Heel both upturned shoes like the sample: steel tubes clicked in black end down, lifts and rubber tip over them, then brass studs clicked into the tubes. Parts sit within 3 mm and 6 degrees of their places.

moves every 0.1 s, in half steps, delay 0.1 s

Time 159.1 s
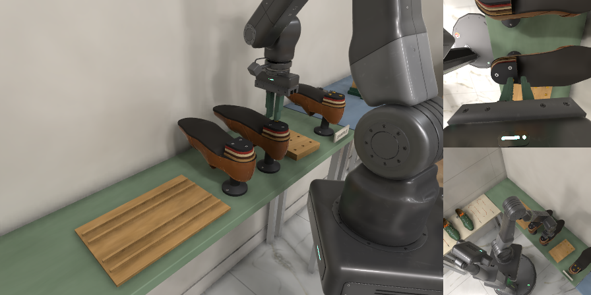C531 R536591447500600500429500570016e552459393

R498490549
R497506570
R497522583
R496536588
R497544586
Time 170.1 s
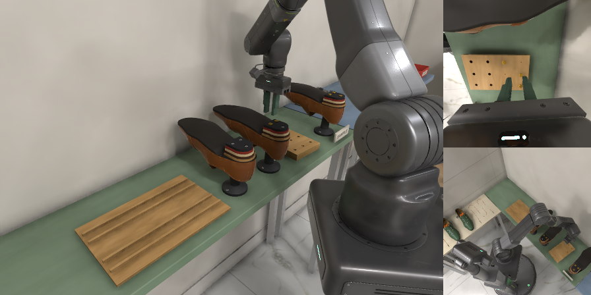C531 R541608491500600499429500570022e548479428

R503550515
R501538506
R500526500
hold
R501502498
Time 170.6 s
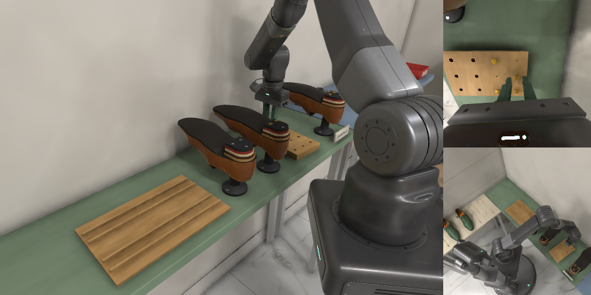C531 R542620494500600500429500570022e546488436

hold
hold
R500508497
R501518498
R501520498
R501514498
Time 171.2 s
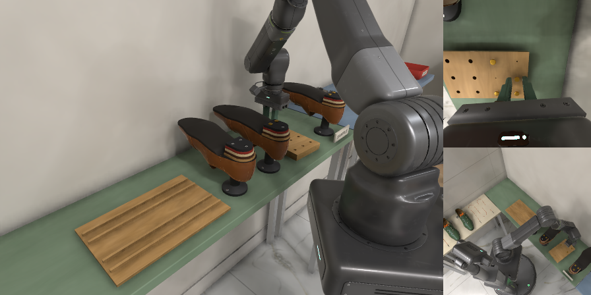C531 R542622495500600500429500570022e546490437

hold
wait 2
R500500497500500500478
hold
hold
R500498500
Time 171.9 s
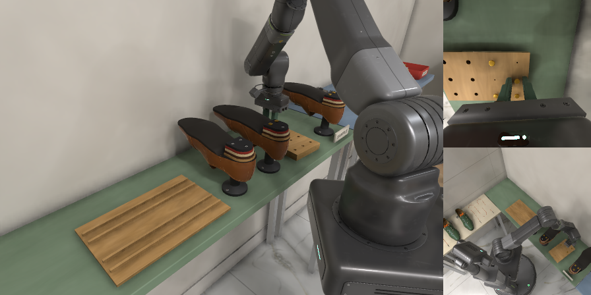C531 R542624494500600500429500570020e545491438

hold
hold
R501492498
R501480498
R502462491
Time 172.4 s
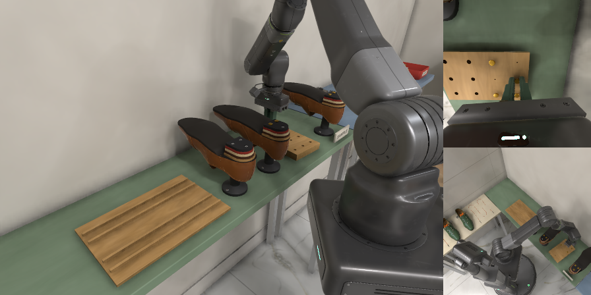C531 R542623495500600500429500570010e546491438

R500448480
R500440460
R499434439
R498432423
R500436414
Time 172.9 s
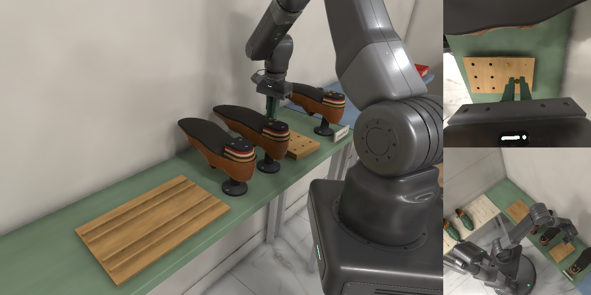C531 R542608485500600500429500570010e548479428

R501440410
R500444407
R500448404
R498450403
R497456405
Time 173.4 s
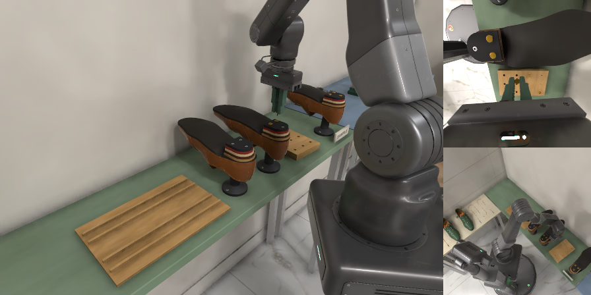C531 R542592460500600500429500570010e552463405

R499462409
R500474417
R499490432
R499506452
R500516477
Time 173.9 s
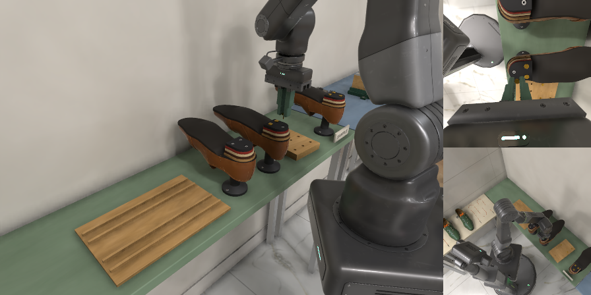C531 R542586438500600500429500570010e559455384

R499516494
hold
R501502498
hold
hold
